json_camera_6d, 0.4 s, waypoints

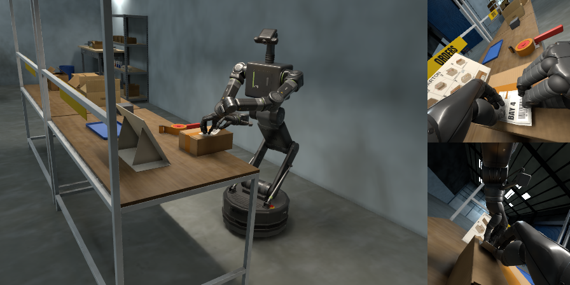R 21 -83 2038, -69 67 -28, -42 -68 -59, 0, tips 15 42 124, 20 54 125, 4 53 125, -12 50 122, -28 51 110. L -35 -63 1989, -18 91 37, 90 30 -31, 3, tips 14 -38 124, 21 -56 126, 4 -56 125, -13 -57 122, -27 -59 109. Base. Camera 1491, 5 -94 -32
{"right": {"position": [0.021, -0.083, 2.038], "rotation": [0.593, 0.288, -0.752, -0.422, -0.684, -0.595], "gripper": 0.000, "thumb": [0.015, 0.042, 0.124], "index": [0.020, 0.054, 0.125], "middle": [0.004, 0.053, 0.125], "ring": [-0.012, 0.050, 0.122], "little": [-0.028, 0.051, 0.110]}, "left": {"position": [-0.035, -0.063, 1.989], "rotation": [0.392, -0.280, 0.876, 0.903, 0.299, -0.309], "gripper": 0.003, "thumb": [0.014, -0.038, 0.124], "index": [0.021, -0.056, 0.126], "middle": [0.004, -0.056, 0.125], "ring": [-0.013, -0.057, 0.122], "little": [-0.027, -0.059, 0.109]}, "base": [0.000, 0.000, 0.000]}

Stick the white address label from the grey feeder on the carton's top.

{"right": {"position": [0.020, -0.084, 2.038], "rotation": [0.593, 0.286, -0.752, -0.415, -0.692, -0.591], "gripper": 0.000, "thumb": [0.015, 0.054, 0.120], "index": [0.021, 0.046, 0.122], "middle": [0.004, 0.050, 0.123], "ring": [-0.012, 0.049, 0.121], "little": [-0.028, 0.051, 0.110]}, "left": {"position": [-0.036, -0.054, 1.992], "rotation": [0.392, -0.279, 0.877, 0.903, 0.299, -0.309], "gripper": 0.003, "thumb": [0.015, -0.037, 0.125], "index": [0.021, -0.056, 0.126], "middle": [0.004, -0.056, 0.126], "ring": [-0.013, -0.057, 0.122], "little": [-0.027, -0.059, 0.110]}, "base": [0.000, 0.000, 0.000]}
